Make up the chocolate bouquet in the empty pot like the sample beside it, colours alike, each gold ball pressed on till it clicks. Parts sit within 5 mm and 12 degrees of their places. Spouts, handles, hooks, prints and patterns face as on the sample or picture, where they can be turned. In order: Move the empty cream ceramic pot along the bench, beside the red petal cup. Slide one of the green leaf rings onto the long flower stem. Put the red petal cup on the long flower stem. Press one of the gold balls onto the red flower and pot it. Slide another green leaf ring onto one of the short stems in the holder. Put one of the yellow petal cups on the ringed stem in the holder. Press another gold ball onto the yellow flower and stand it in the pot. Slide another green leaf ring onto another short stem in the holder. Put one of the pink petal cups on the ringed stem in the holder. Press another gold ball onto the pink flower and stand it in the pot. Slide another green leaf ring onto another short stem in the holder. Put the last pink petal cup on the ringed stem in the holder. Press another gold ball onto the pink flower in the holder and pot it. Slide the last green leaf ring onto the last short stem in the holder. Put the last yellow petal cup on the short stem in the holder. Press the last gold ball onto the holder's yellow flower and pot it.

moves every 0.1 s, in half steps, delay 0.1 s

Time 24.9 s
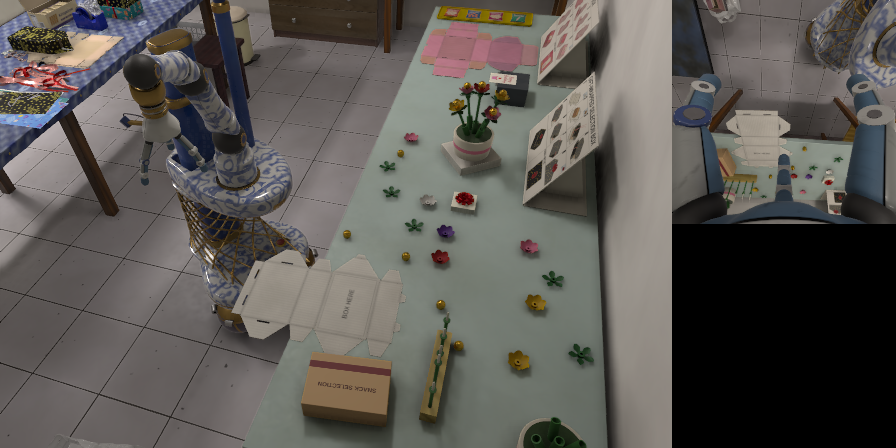C544 R385693509500600500569500572142t500418647i571541647m429541647e389673578

hold
R500498500
R500490500e500492500
R500482500e500480500
R500474500e499470502
R500466500e499464502
R500456500e501460498
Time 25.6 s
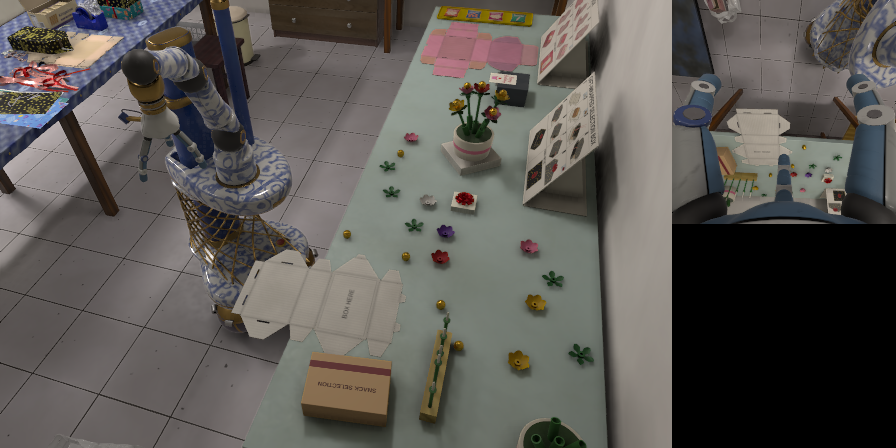C544 R385690509500600500569500572142t500418647i571541647m429541647e389669578

R500450500e501460494
R500446500e503458497
R500450500e502456501
R500452500e502454501
R498456499e500456500
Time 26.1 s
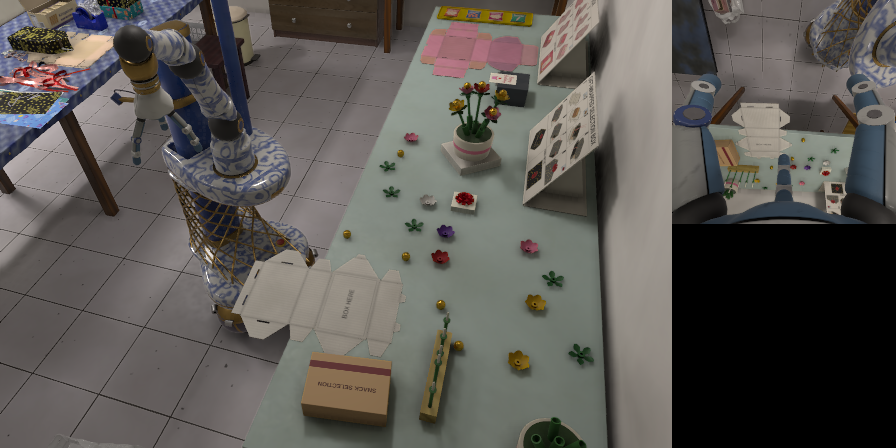C544 R385677509500600499569501572142t500418647i571541647m429541647e390658577

R500452500e499454502
R500452500e499456502
R500452500e500456500
R501454498e500456500
R501454498e500456500
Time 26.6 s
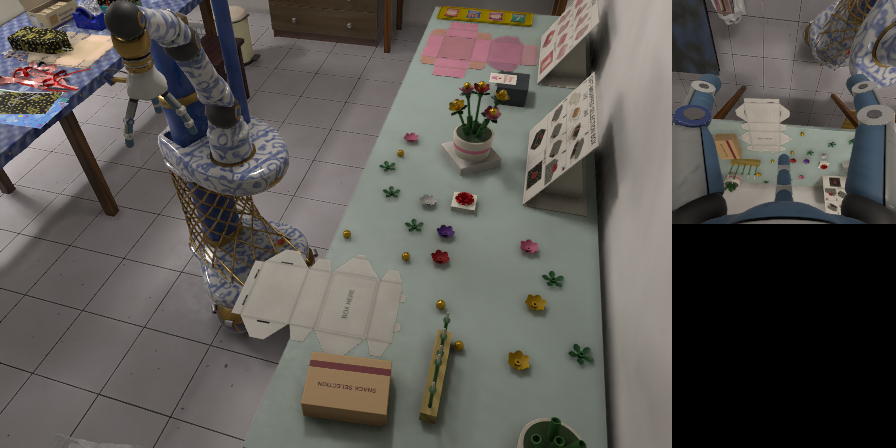C544 R385663509500600499569501572142t500418647i571541647m429541647e390645577

R500454500e499456502
R500454500e499454502
R500452500e499456502
R500454500e497456501
R500452500e499454502
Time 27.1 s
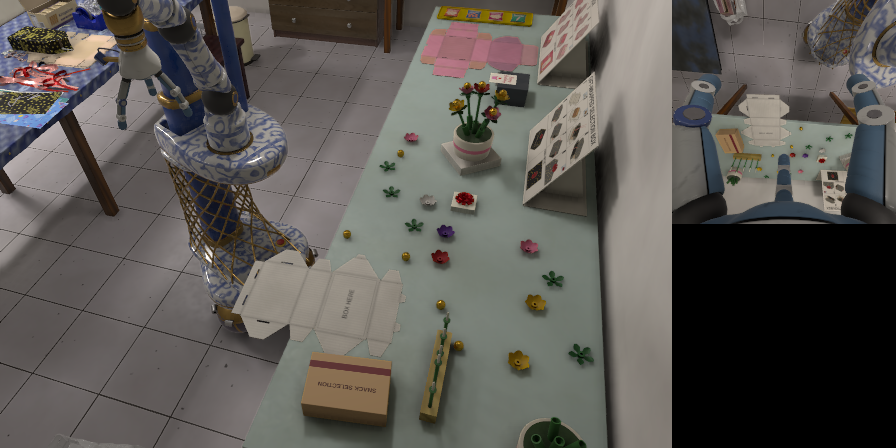C544 R385651509500600499569501572142t500418647i571541647m429541647e390633577

R500454500e500456500
R500454500e500456500
R498454499e500456500
R500452500e500456500
R500452500e499456502
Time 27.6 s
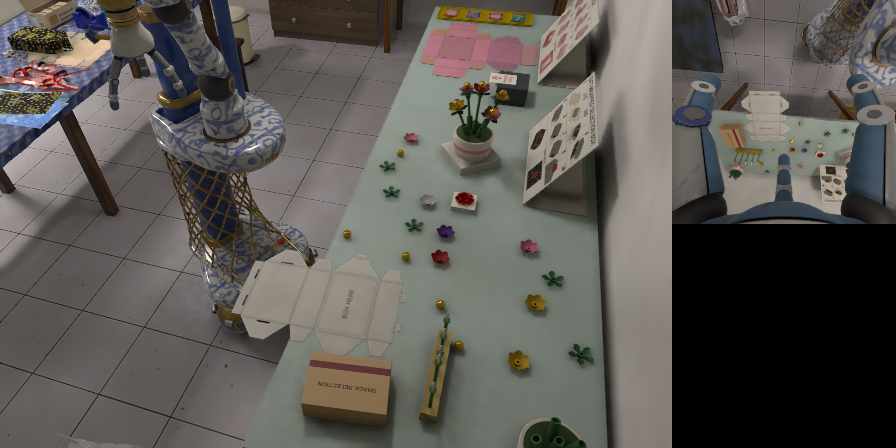C544 R385640509500600499569501572142t500418647i571541647m429541647e390620577

R500454500e497456501
R500456500e498456499
R500460500e497456501
R500468500e499456506
R500478500e499468506
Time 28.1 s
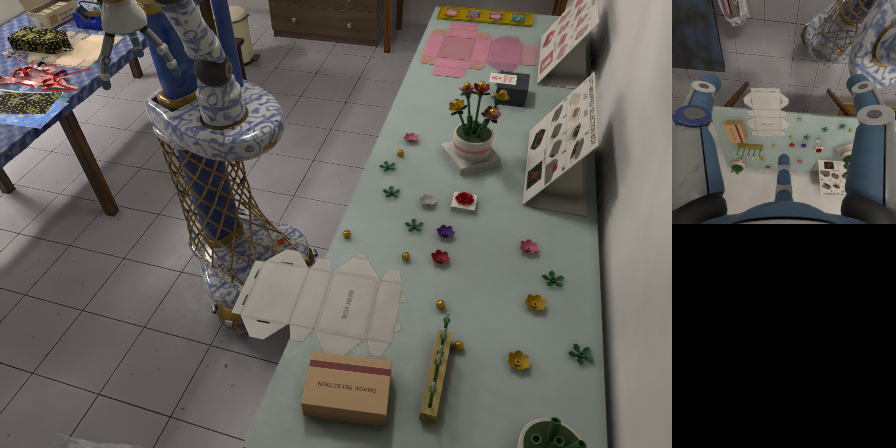C544 R385627509500600500569500572142t500418647i571541647m429541647e389608577

R500486500e499484502
hold
hold
hold
R505502498
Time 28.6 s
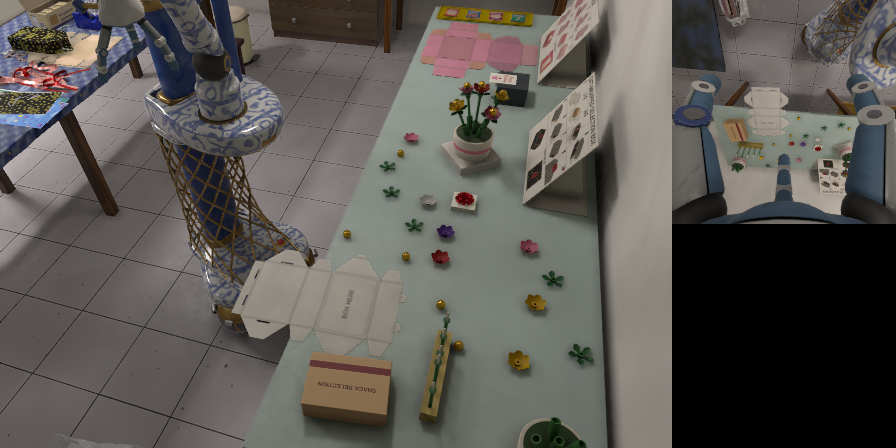C544 R385624509500600500569500572142t500418647i571541647m429541647e389604578

R524512491500504500500
R556532483500510500500
R589554476499516502500
R619574478499522502500e543494511
R642592491499526502500e554492515
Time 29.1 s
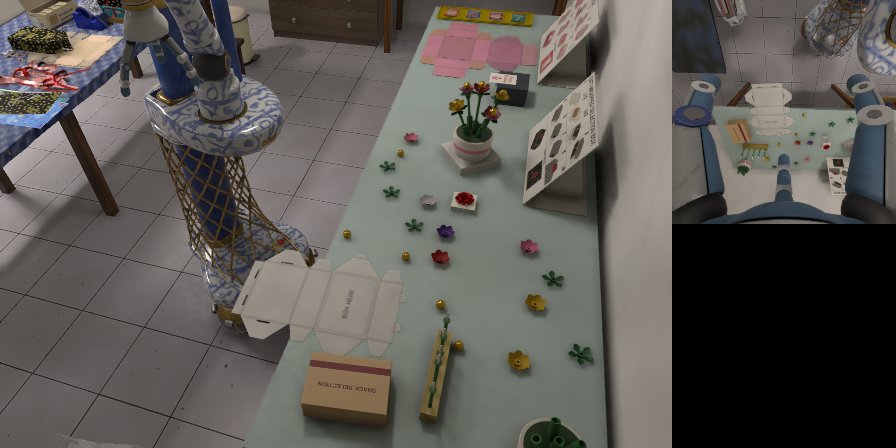C544 R396631505499600500574501567142t500418647i571541647m429541647e393603579

R658606509498530499500e553490524
R663616531498534499500e551490529
R654618553499536497500e546492534
R639616571499536497500e540492538
R616604580499534497500e532492536
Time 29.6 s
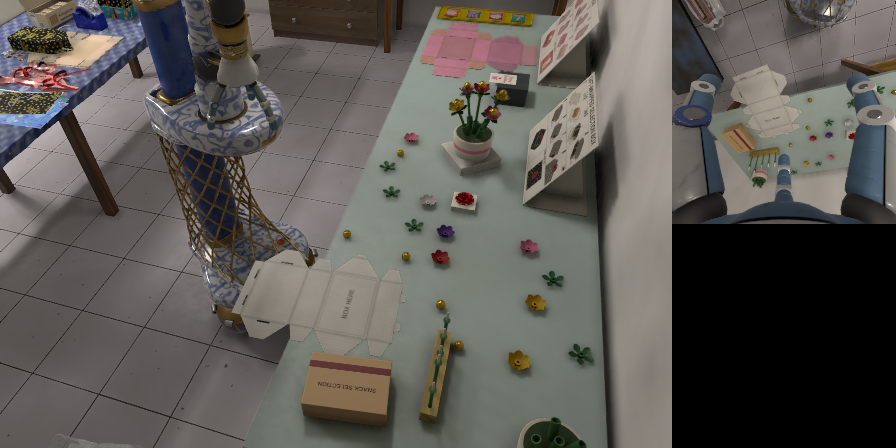C544 R440663511498600500591502541142t500418647i571541647m429541647e407601584

R590588579500530496500e525492533
R562570567500526496500e516494527
R538548548499518497500e509496519
R519524526501508498500e504498511
R507508510
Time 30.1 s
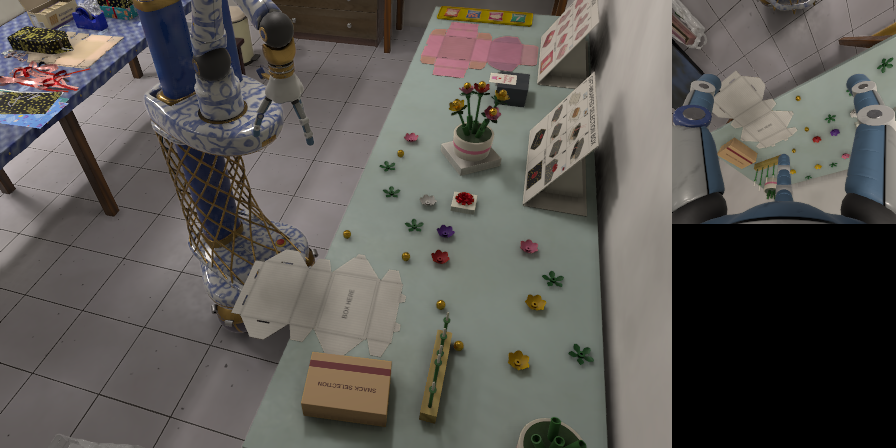C544 R459682527499600499598501519142t500418647i571541647m429541647e413600591

hold
hold
hold
B501500500
B504500499
B508500498
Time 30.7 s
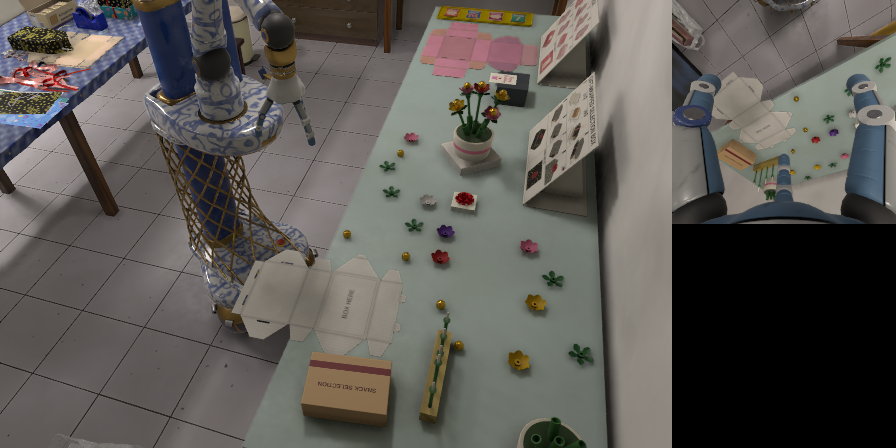C544 R459682527500600500598500519142t500418647i571541647m429541647e413600592

B512499498
B516499498
B519499497
B522499496
B525498495
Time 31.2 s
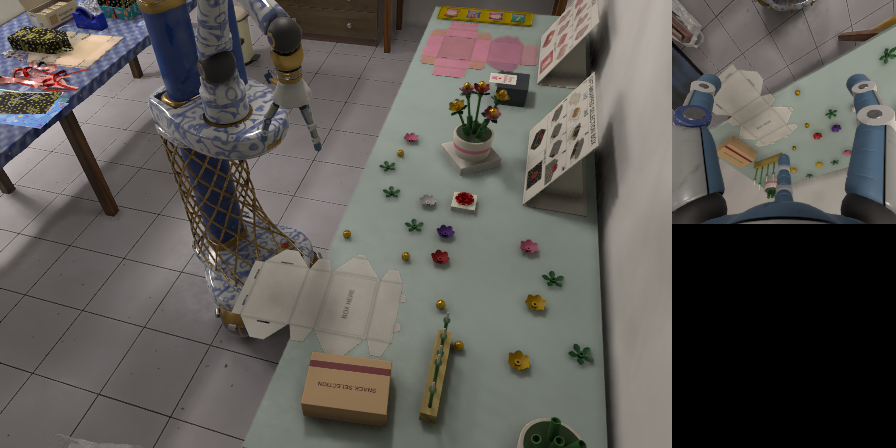C544 R464682521500600500598500518142t500418647i571541647m429541647e418600586

B528498494
B531498494
B534498494
B537498494
B539498493
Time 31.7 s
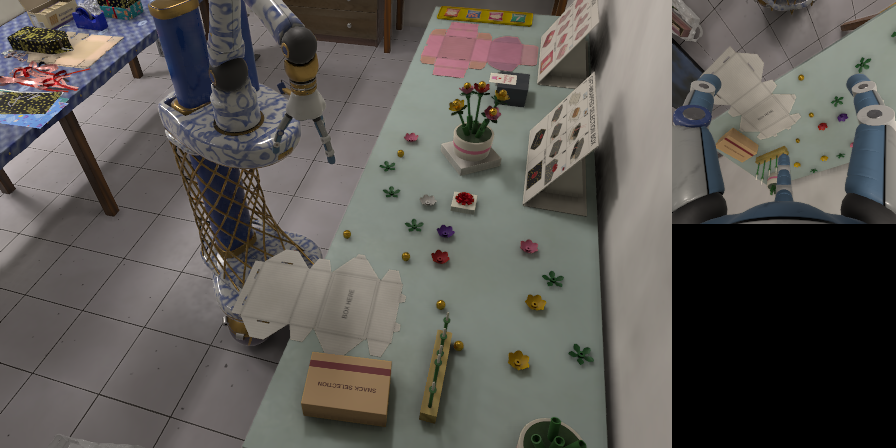C544 R472682509500600500599500516142t500418647i571541647m429541647e428600574

B541498492
B543497492
B545497492
B546497491
B547497491
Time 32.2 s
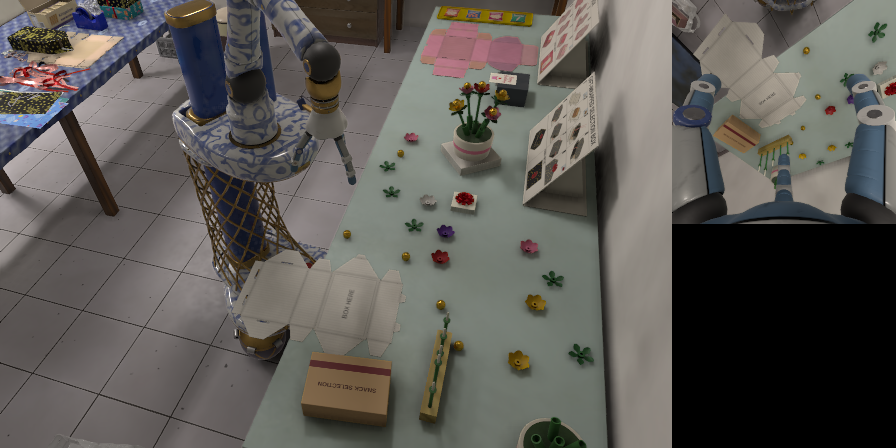C544 R485682488500600500599500513142t500418647i571541647m429541647e441600557

B548497491
B549497491
B549497491
B550497491
B549497491
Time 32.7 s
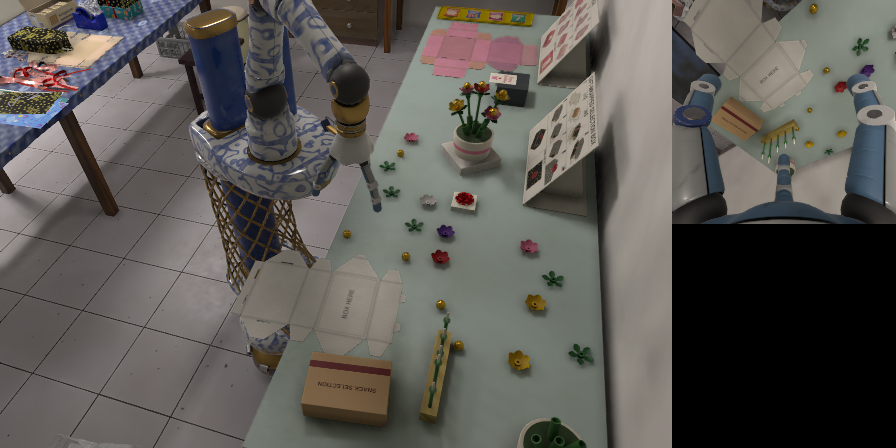C544 R498682465500600500600500510142t500418647i571541647m429541647e457600536

B549497491
B548497492
B547497492
B545497492
B544498491
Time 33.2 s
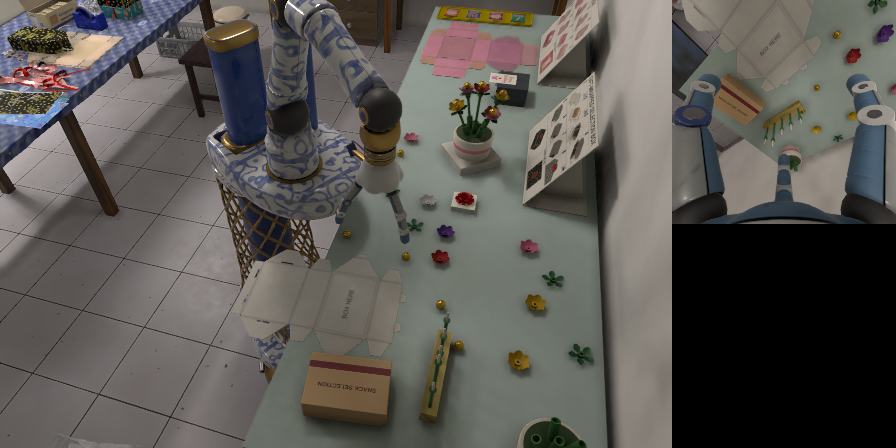C544 R511682443500600500600500507142t500418647i571541647m429541647e472600514

B542498492
B540498493
B538497493
B536498493
B533498494
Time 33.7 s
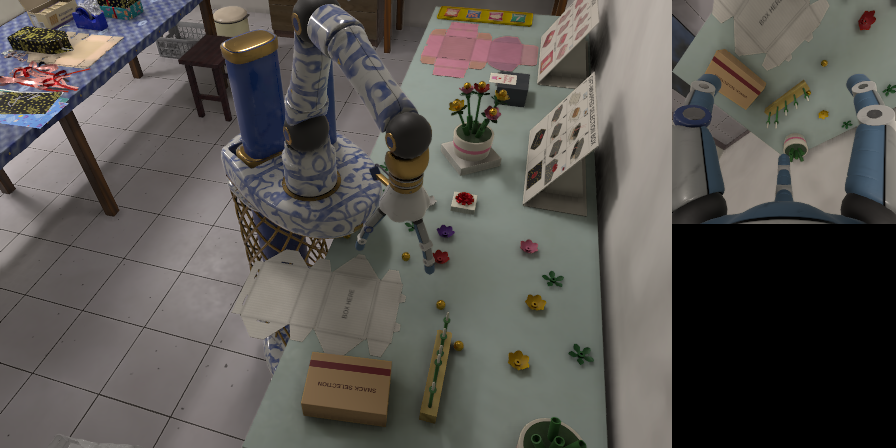C544 R520682423500600500600500504142t500418647i571541647m429541647e484600496

B530498495
B527498495
B524499495
B520499496
B517499497
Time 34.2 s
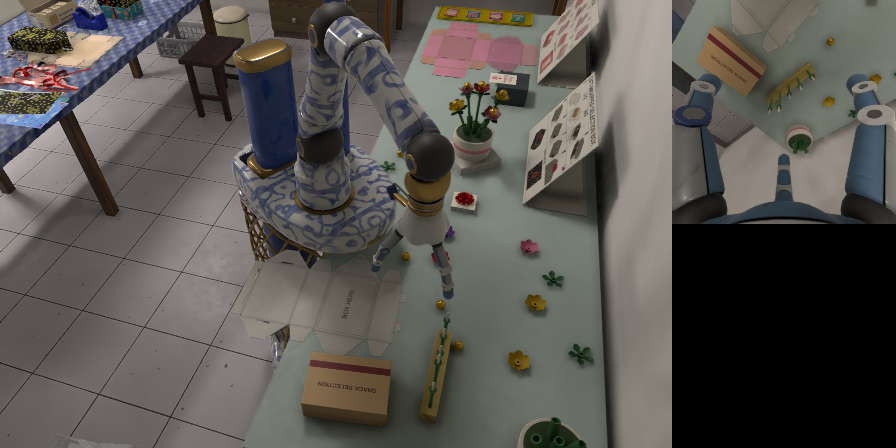C544 R526682411500600500600500502142t500418647i571541647m429541647e492600482

B514499498
B510500498
B506500499
hold
hold
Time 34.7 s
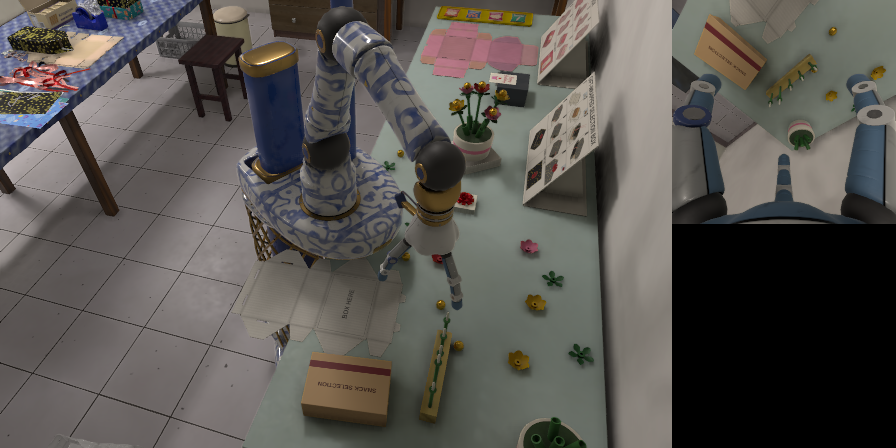C544 R529682405500600500600500501142t500418647i571541647m429541647e495600476

hold
hold
hold
R512506492497498501500t500502500i498499500m502499500
R527514484495496502500t500508500i493496500m507496500
R551526468489494504500t500512500i490494500m510494500
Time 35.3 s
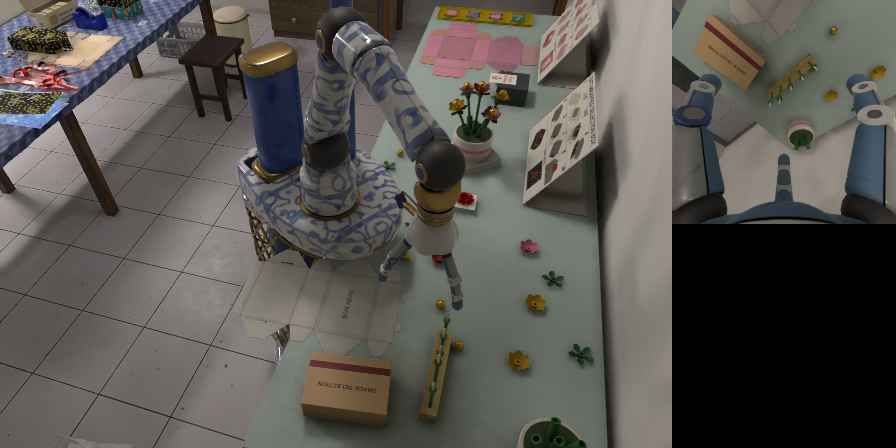C544 R529682405500600500600500501142t500418647i571541647m429541647e496600476

R568538456484490506500t500511500i491495500m509495500
R579546450480490506500t500508500i491495500m509495500
R581550451481490504500t500506500i491495500m509495500
R581554451481488504500t500505500i491495500m509495500
R579558450480488506500t500506500i491495500m509495500
